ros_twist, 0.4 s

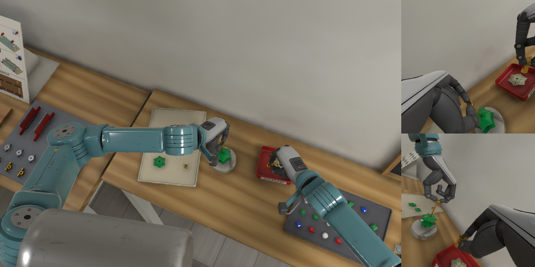R 490 -93 1021, 11 41 -91, 75 56 34, 0, tips 15 38 124, 16 55 125, 6 45 62. L 486 60 1013, 1 -20 -98, -100 2 -2, 2, tips 18 -34 106, 19 -58 108, 6 -44 66. Base. Camera 68 -161 2038, 37 25 -89, 45 -89 -7

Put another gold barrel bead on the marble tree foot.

right_twist: {linear: {x: 0.000, y: 0.000, z: 0.000}, angular: {x: 0.00, y: 0.00, z: 0.00}}
right_gripper: {position: 0.001}
right_thumb: {thumb_x: 0.000, thumb_y: 0.000, thumb_z: 0.000}
right_index: {index_x: 0.000, index_y: 0.000, index_z: 0.000}
right_middle: {middle_x: 0.000, middle_y: 0.000, middle_z: 0.000}
left_twist: {linear: {x: 0.000, y: 0.000, z: -0.091}, angular: {x: 0.00, y: 0.00, z: 0.00}}
left_gripper: {position: 0.000}
left_thumb: {thumb_x: 0.000, thumb_y: 0.000, thumb_z: 0.000}
left_index: {index_x: 0.000, index_y: 0.000, index_z: 0.000}
left_middle: {middle_x: 0.000, middle_y: 0.000, middle_z: 0.000}
cmd_vel: {linear: {x: 0.000, y: 0.000}, angular: {z: 0.000}}
